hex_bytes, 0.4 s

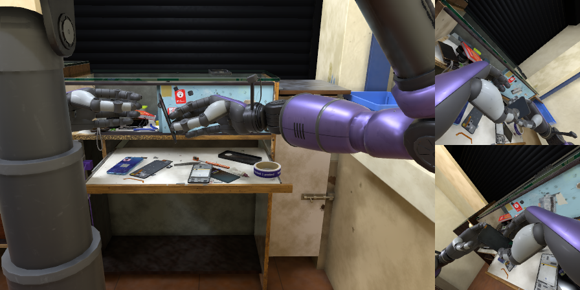R -131 246 1004, -95 29 -11, -15 -12 98, 49, tips 26 47 217, 37 120 219, 7 124 219, -22 118 213, -48 122 191. L -274 184 1000, 99 6 8, 8 0 -100, 86, tips 27 -26 218, 37 -138 219, 7 -138 219, -22 -139 213, -48 -143 191. Camera 434, 0 31 95, 100 0 0

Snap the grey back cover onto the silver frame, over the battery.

86E8037A06DBA7C924CB3800800800800800800800800800800800800800800800845815AC874C8908267CA800800800800800800800800800800800800800800800
